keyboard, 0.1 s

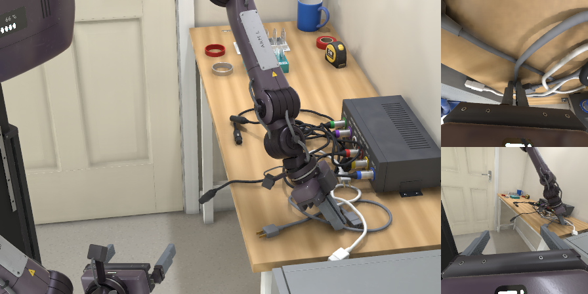R -149 881 998, 28 15 95, 94 -22 -25, 110. L 242 975 1196, 56 79 -27, 43 0 90, 5. Camera 992, 0 55 84, 100 0 0

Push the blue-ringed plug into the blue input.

L> d1
